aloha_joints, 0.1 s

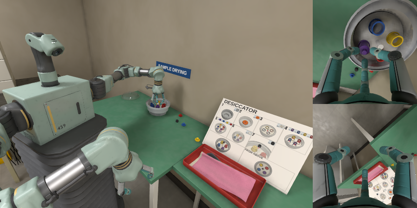R joints 86 30 -76 101 -113 97 132, 489 -30 136, -1 39 -92, 0 92 39, 80, tips 0 -48 147, 41 24 147, -42 24 147. L joints 87 109 -82 107 -128 117 88, 228 619 106, 0 2 -100, -64 77 1, 30, tips 0 23 146, 20 -11 147, -20 -12 147. Torso joints 345. Base. Camera 725 -332 616, -42 79 -44, 87 48 3
[1.525, 1.905, -1.428, 1.862, -2.229, 2.035, 1.538, 0.21, 0.000, 0.023, 0.146, 0.020, -0.011, 0.147, -0.020, -0.012, 0.147, 1.504, 0.518, -1.325, 1.771, -1.966, 1.688, 2.300, 0.56, 0.000, -0.048, 0.147, 0.041, 0.024, 0.147, -0.042, 0.024, 0.147, 0.345, 0.000, 0.000, 0.000]

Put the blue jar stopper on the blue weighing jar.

[1.509, 1.903, -1.387, 1.857, -2.236, 2.070, 1.518, 0.21, 0.000, 0.022, 0.146, 0.020, -0.012, 0.147, -0.020, -0.012, 0.147, 1.504, 0.517, -1.325, 1.770, -1.966, 1.688, 2.300, 0.57, 0.000, -0.049, 0.147, 0.042, 0.024, 0.147, -0.042, 0.024, 0.147, 0.345, 0.000, 0.000, 0.000]
